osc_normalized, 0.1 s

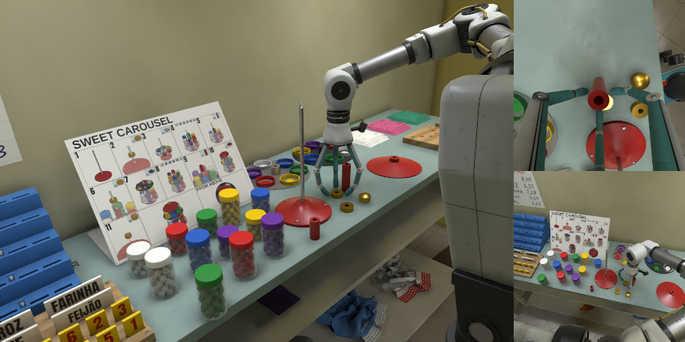R 487 -266 15, 0 0 -100, -65 76 0, 52, tips 0 -33 199, 28 16 199, -28 16 199. Base. Camera -92 547 527, 68 -61 -41, -68 -73 -6

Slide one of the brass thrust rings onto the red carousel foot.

[0.002, 0.003, -0.004, 0.000, 0.000, 0.000, 0.40, 0.000, 0.000, 0.000, 0.000, 0.000, 0.000, 0.000, 0.000, 0.000, 0.000, 0.000, 0.000]
